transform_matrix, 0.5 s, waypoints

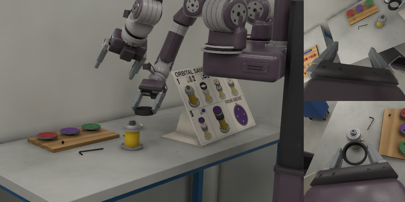R 433 -40 989, -2 76 -65, 100 3 0, 72. L 324 362 1201, 59 -29 -75, -71 -62 -33, 94. Base. Camera -413 1596 1423, 44 -87 -22, -89 -45 3
right matrix: -0.021 1.000 -0.024 0.433 0.650 0.031 0.759 -0.040 0.760 0.000 -0.650 0.989; gripper: 0.072
left matrix: 0.372 -0.714 0.593 0.324 -0.730 -0.620 -0.287 0.362 0.573 -0.326 -0.752 1.201; gripper: 0.094
base: 0.000 0.000 0.000

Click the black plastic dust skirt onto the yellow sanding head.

right matrix: -0.022 1.000 -0.021 0.433 0.646 0.031 0.763 0.016 0.763 0.003 -0.647 0.989; gripper: 0.062
left matrix: 0.372 -0.714 0.593 0.323 -0.730 -0.620 -0.288 0.362 0.573 -0.326 -0.752 1.201
